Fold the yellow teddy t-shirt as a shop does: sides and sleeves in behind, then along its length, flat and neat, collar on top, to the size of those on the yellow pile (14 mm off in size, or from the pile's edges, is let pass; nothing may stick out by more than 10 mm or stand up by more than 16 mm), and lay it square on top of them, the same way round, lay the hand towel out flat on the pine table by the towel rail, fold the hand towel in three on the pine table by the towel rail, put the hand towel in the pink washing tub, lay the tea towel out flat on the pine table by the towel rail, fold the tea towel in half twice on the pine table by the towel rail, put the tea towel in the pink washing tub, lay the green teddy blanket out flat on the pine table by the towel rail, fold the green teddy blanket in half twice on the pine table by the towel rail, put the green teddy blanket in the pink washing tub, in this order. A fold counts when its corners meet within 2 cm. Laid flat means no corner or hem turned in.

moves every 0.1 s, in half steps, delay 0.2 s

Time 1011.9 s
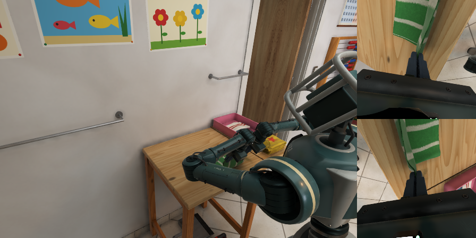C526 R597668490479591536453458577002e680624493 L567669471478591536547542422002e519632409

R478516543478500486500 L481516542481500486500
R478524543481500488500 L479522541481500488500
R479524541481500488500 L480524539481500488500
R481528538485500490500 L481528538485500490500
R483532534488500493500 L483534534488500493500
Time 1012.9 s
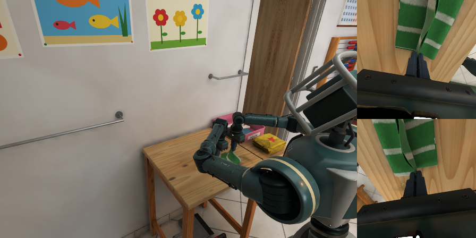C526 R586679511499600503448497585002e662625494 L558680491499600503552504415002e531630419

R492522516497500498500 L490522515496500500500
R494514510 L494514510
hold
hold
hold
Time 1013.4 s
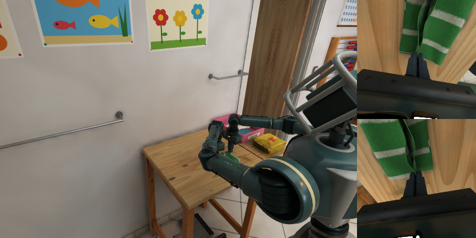C526 R584684515500600500448500585002e656627492 L556685495500600500552500414002e536631423

hold
R498504506 L497504505
R496510510 L495510508
R495514511 L494512510
R495514511 L495514508
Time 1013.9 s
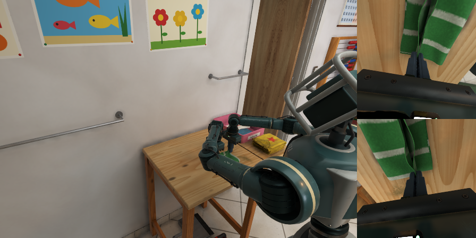C526 R584685516500600500448500585002e656627492 L555686496500600500552500415002e537630423

R496510510 L497512508
R497510508 L497510508
R498510506 L496510507
R498510506 L497510505
L499506502
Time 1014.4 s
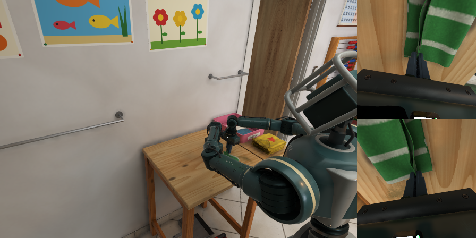C526 R583688518500600500448500585002e654628492 L554689498500600500552500415002e540631424

R500502500
hold
hold
R497500505500500500510 L497500505500500500510
R495500508500500500519 L495500508500500500519
R493498512 L494498510
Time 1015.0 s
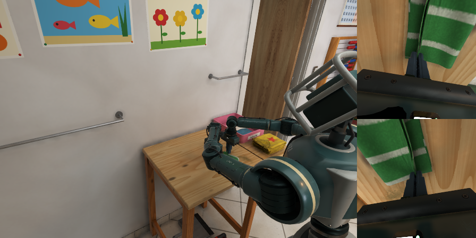C526 R583689518500600501448500585002e653629491 L554690498500600500552500415002e541631425

R493496512500500500517 L494498510500500500519
R493492512 L495492511
R493488512500500500512 L495488511500500500512
R491486514 L494486510
R493484512500500500508 L494486510500500500508
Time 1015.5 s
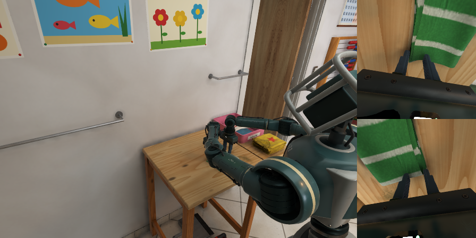C526 R581688521500600500448500585032e650628491 L552689501500600500552500415032e544629427

R494478510e490480501 L494476510
R495470508500500500507 L495468508500500500507
R495464508 L496464507
R496468507 L496468507
R498478503 L498480503
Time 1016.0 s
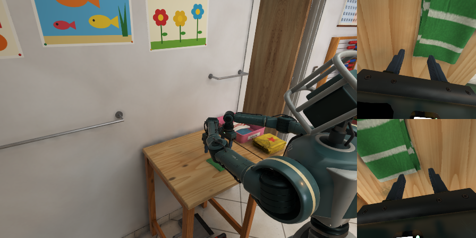C526 R579682524500600500448500585056e647624491 L551683503500600500552500414055e547625429

hold
hold
hold
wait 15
R503500476500500500503 L493492481503500502500
R508500453498498499500 L485482460505500503500
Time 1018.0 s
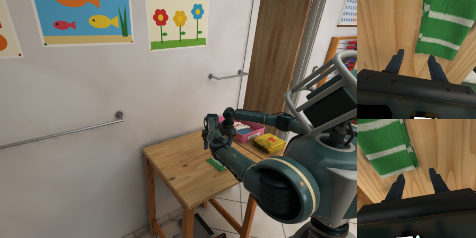C526 R579678525500600500448500585056e646622491 L550679504500600500552500415055e548622429

R511500441 L480478445505498503500e408516451
R510498431497498498500 L480476438505500503500e414510446
R514498421497498498503 L478474430507500504500e417510441
R514498417497496498500 L476472426508500503500e423508435
R512504420 L475470423507500504500
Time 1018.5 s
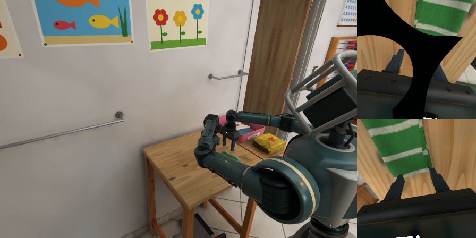C526 R581678513501600499447501585059e653624492 L547675494497600504552505415055e529626420

R507516433498496499500 L476470419510500506500
R502528444498496499500 L475470411514500509500
R499534450498496499500 L473468407517500511500
R498530454498496499500 L475472416515500510500
R500518474 L484484450508500505500
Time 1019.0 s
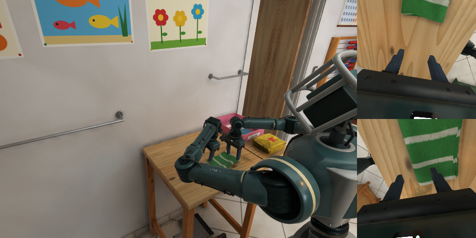C526 R583680494502600498444503583062e657627492 L540667473491598515551517416055e510627400

R500506493500498500500 L493494484
hold
L500500500
R500502500
R500510500
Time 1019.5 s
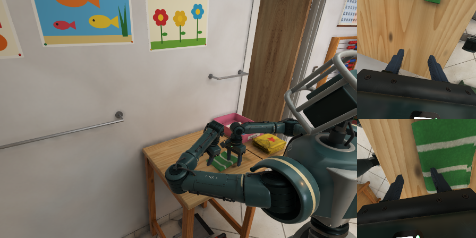C526 R583685487502600497442503581062e657630492 L537663461486597522550526417055e503627389

R498518499
R498520499
R498520499
R498518499e500502500
R498514499
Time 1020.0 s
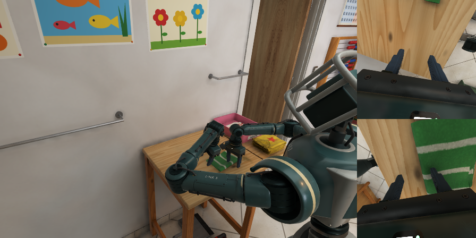C526 R583688487502600497442504582062e657631491 L537663461486597522550526417055e503627389

R500512500
R500512500
R500508500
hold
hold
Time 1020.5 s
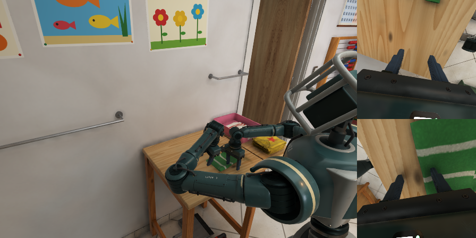C526 R582692487502600497442503582062e656632491 L537663461486597522550526417055e503627389

R504504493
R510506485500502500500
R516506475498504499500
R520504468498504499500
R522504464498504499500
